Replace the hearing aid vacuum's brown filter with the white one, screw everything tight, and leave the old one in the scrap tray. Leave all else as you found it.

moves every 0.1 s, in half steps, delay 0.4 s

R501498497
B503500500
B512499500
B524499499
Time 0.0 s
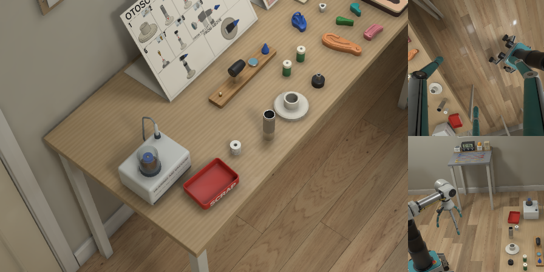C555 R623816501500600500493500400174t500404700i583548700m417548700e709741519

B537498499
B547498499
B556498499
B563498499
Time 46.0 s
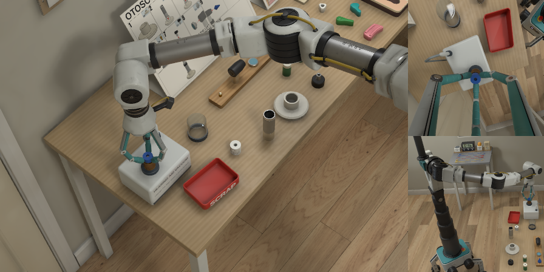C555 R444859486500600500497500400020t500483699i514507699m485509699e530771501

R501494497500352500500
R501494497498350501500t500510497i485490494m514492495
R502492499498350501500t500512496i483489493m516491494
R501492497498350501500
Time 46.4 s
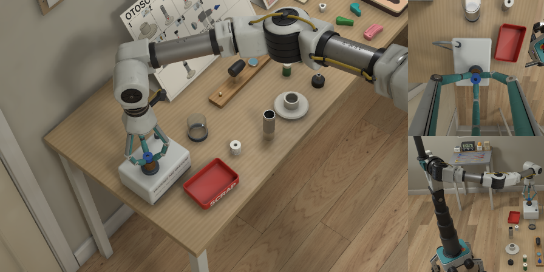C555 R444859486501600500544500410021t500483699i514508699m485509699e530771501

R501492497501348502500
R502492496501348502500m516490493
R502492496501348502500
R502492496500350500500
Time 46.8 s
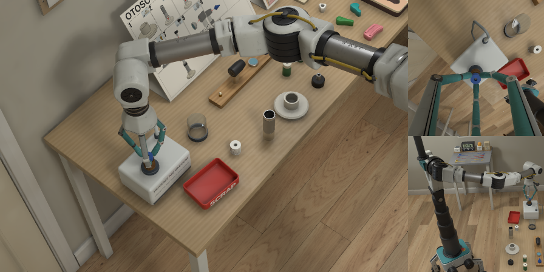C555 R444859486500600500596499471020t500483699i513508699m485509699e530771502

R502492496500350500500
R502492496500350500500
R502494496500350500500
R502494496500348500500
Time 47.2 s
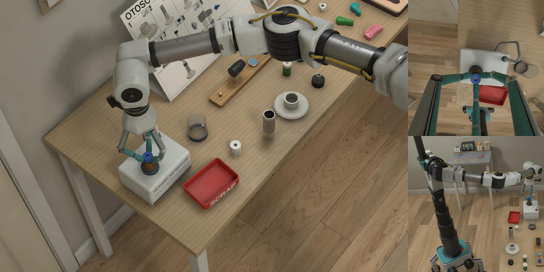C555 R443859486500600500585500552020t500483698i513508699m485509699e531770502

R502494496500348500500
R502492496500348500500
R502492496500350500500
R502492496500350500500
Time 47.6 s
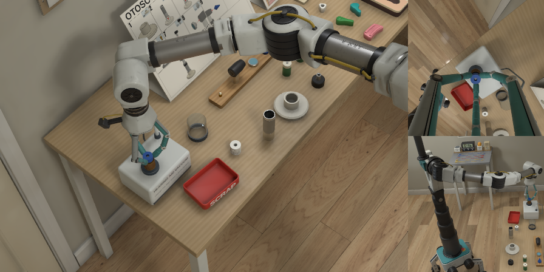C555 R443859486500600500519500598020t500483698i513508699m485509699e530770502

R502492496500350500500
R502492496500356500500
R503494498500396500500
R503494498500440500500i485488493m517491493
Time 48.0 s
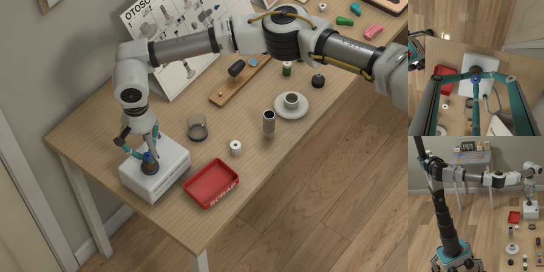C555 R443859486500600500439500580020t500483698i513508699m485509699e530769502

hold
Rt500508498i489492496m511493496
Ri489493496
hold
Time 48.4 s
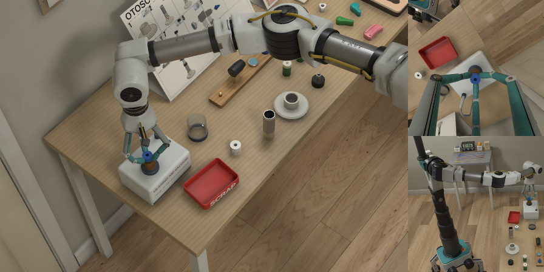C555 R443858485500600500402500520020t500482698i513508699m485508699e530769502

R503490498
R502478499
R506460501500512500500
R512444504500530500500
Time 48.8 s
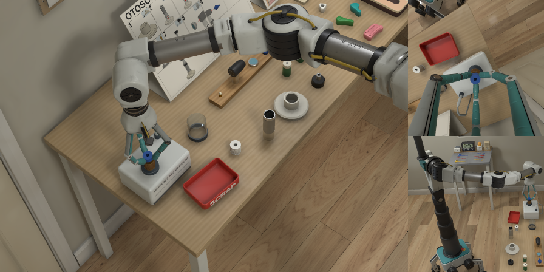C555 R443858486500600500401500514020t500482699i514507699m485508699e530769502

R531446515500558500500
R556464535500588500500
R577500548500610500500
R579536551500622500500
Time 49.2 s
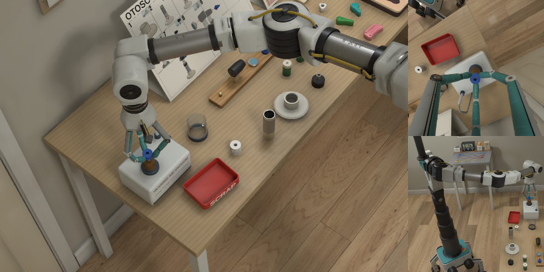C555 R443855486500600500401500517020t500482699i514507699m485508699e530768502

R564564539499610498500t500511497i487493495m512492496e546524534
R539578523499584498500t500512496i485492494m513491495e522530512
R519578507499550498500t500514496i484490494m515490494e505530497
R507570500500524500500t500511497i487491495m513491495
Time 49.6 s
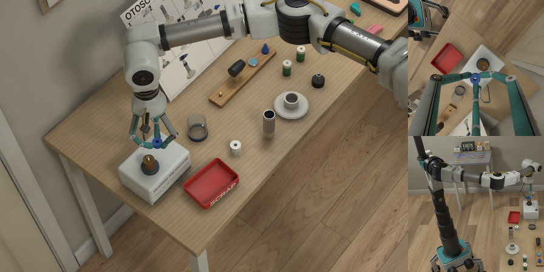C555 R452851491499600500420500560020t500482699i514507699m485508699e537765510

R503556498t500509498i490492496m511493496
R503538498
R502524496t500505498i495496498m506497498
R502510496t500501500i500501500m500500501
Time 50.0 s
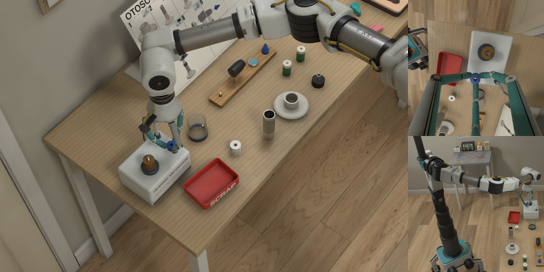C555 R458863495501600499454501589020t500482699i513507699m485508699e543769514

Rt500499500i500501500m499500500
Rt500499500i501501500m499501500
Rt500498500i501501500m498501500
Rt500497500i502501500m498501500
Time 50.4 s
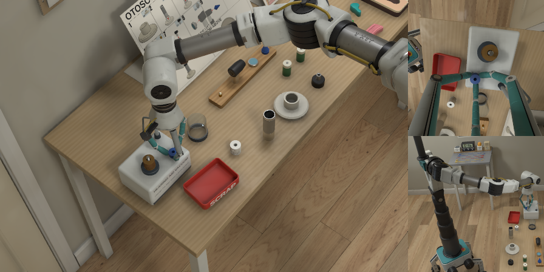C555 R458870495500600499456501590021t500481699i514507699m485508699e543772512

Rt500492500i510506500m492504500
Rt500494500i512507500m491505500
Ri512507500m492506500
R502494499t500498500i508505500m494505500
R502482499t500498500i506503500m495504500
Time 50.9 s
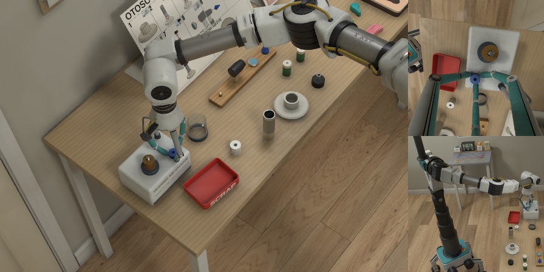C555 R458870495500600500456501590027t500478699i516509699m482510699e542773512

R502464499t500498500i503501500m498501500
R502438496i497498500m502499500
R498418494i495498500m503498500
R485406484
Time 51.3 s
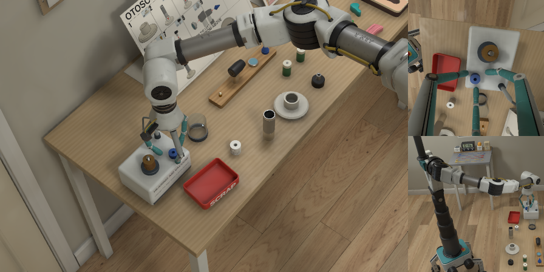C555 R458870496500600500456500590050t500472699i529517699m472516699e543773512

R465408473
R447432458i499499500
R435460452
R438490452
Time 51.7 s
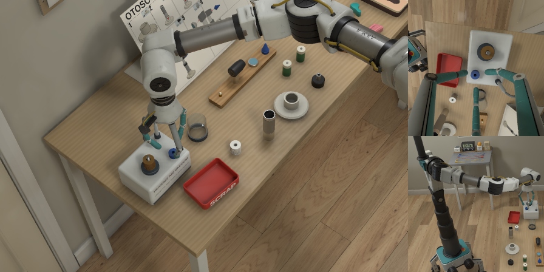C555 R458861495500600500456500590048t500470699i527516699m473516699e543770514

R450508461
R468516473
R486518485
R496512493
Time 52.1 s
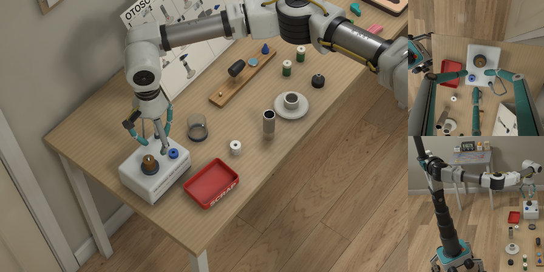C555 R449851490500600499456501590047t500470699i526515699m474516699e537766510

hold
hold
hold
hold
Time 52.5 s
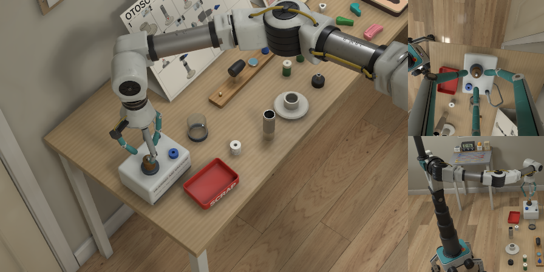C555 R444854486501600499456501590047t500470699i526515699m474516699e531767503

R503512498
R503528498
R503542498
R501544497t500502500i498499500m501499500
R502536496t500504500i497498500m503498500
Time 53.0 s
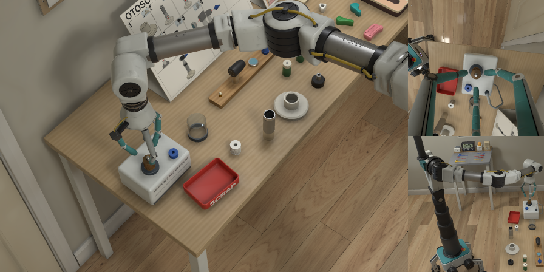C555 R443854486500600500456501590047t500470699i526515699m474516699e530767502

R503526498t500504500i497498500m503498500
R503512498t500504500i497498500m503498500
Rt500504500i497498500m503498500
Rt500504500i497498500m503498500
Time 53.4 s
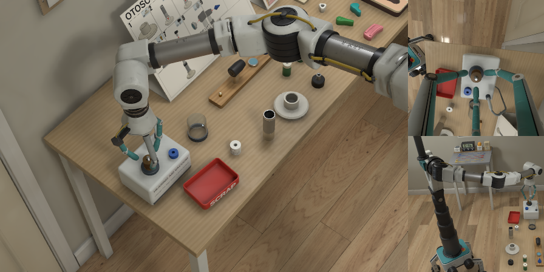C555 R443861486501600499456501590045t500471699i525514699m474515699e530770501

Rt500504500i497498500m503498500
Rt500504500i497498500m503498500
Rt500504500i497498500m503498500
Rt500504500i497498500m503498500
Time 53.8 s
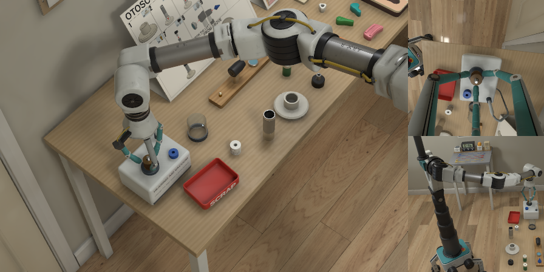C555 R443864486500600500456501590035t500477699i521512699m478513699e530772501

Rt500499500i497498500m503498500
R502484499t500503499i496498499m504498499
R502462499t500508497i491495497m509495497
R505428497t500513496i486492495m515492495
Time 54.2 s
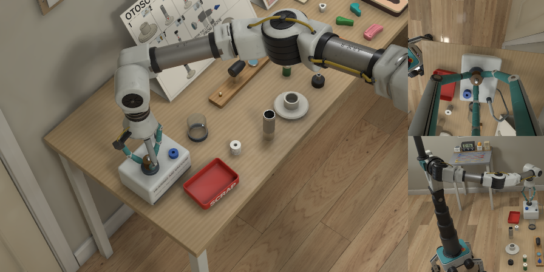C555 R443864485500600500456501590027t500482699i518510699m481511699e530772501

R509392496i485492495
R537392495500504500500m514491495
R579426493500508500500
R620472493500512500500
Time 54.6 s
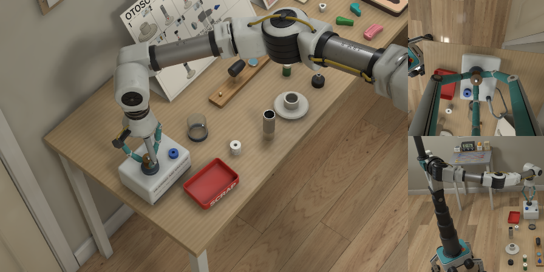C555 R443861486500600500456501590024t500483699i517509699m483510699e530771501

R643508492500514500500
R645534491499516498500
R637556490499516498500
R613578490498516497500e568516539
